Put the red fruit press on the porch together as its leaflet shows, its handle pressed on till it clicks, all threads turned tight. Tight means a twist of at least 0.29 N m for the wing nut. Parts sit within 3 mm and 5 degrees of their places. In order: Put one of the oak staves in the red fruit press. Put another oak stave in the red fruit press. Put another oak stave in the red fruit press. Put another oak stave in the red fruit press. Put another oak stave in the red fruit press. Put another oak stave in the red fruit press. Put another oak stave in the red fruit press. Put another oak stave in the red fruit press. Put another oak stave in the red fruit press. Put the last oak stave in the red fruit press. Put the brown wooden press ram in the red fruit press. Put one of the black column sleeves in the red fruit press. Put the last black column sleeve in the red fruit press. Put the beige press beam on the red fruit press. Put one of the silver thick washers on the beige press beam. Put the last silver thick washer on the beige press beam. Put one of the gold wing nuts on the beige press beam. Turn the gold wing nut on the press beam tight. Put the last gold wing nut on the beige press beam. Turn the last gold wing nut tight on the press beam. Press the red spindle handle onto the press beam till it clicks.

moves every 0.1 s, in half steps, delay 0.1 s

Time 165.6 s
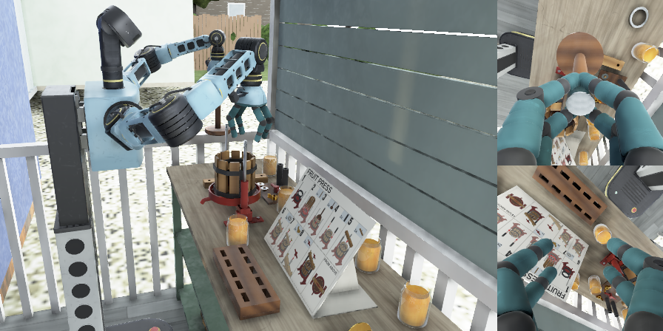C520 R499580525500600500418500558057t519463631i519537632m481536631r481464631e451558472 L474582699500600500585500553000t519504631i519494631m481496631r481506630e402550700

B485548426
B484550422
L497498503 B483552419
B483553418
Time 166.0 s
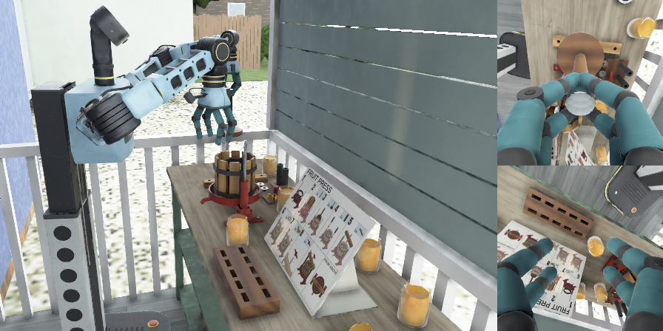C520 R477580519500600500431500572057t519463631i519537632m481536631r481464631e423558475 L486582695500600500593500536000t519504631i519494631m481496631r481506630e414550709

B483553417
B483552418
B484552420
B484550423
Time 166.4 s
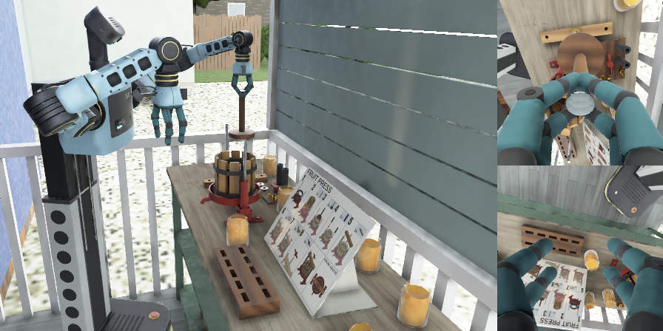C520 R447580518500600500451500587057t519463631i519537632m481536631r481464631e385558489 L499581687500600500599500512000t519504631i519494631m481496631r481506630e433550717

B485547426
B485544431
B486540437
B488536444
